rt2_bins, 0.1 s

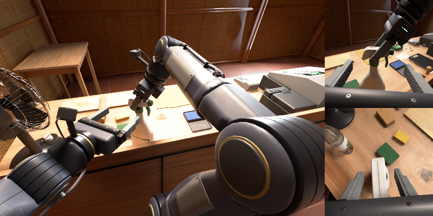R 313 -408 253, 52 7 -85, 14 -99 0, 57. L 288 -294 282, 14 -98 -17, -99 -14 0, 96. Camera 15 -75 580, 40 -67 -63, -86 -51 0

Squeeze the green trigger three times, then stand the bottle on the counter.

0 124 128 135 128 128 128 47 128 128 128 128 128 128 31
